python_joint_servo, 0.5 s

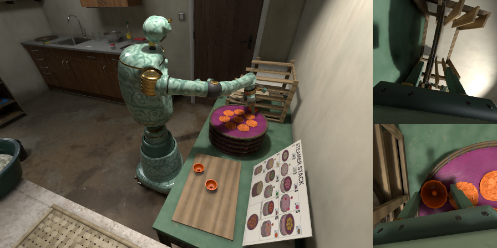R joints 88 8 -87 45 -139 89 -150, 683 -130 165, 29 -10 -95, -30 -95 1, 70. L joints 8 13 12 88 111 -44 14, 570 293 123, 90 -43 0, 0 0 100, 51. Torso joints 326. Base. Camera 193 -1078 837, 4 78 -62, 100 -8 -4
right.servo_j([1.534, 0.142, -1.517, 0.778, -2.429, 1.554, -2.613])
right.gripper.move(0.070)
left.servo_j([0.148, 0.219, 0.210, 1.536, 1.945, -0.764, 0.238])
left.gripper.move(0.051)
torso.move(0.326)
base.move(0.000, 0.000, 0.000)

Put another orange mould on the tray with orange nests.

right.servo_j([1.588, 0.206, -1.524, 0.871, -2.412, 1.612, -2.610])
left.servo_j([0.148, 0.219, 0.208, 1.537, 1.943, -0.762, 0.239])
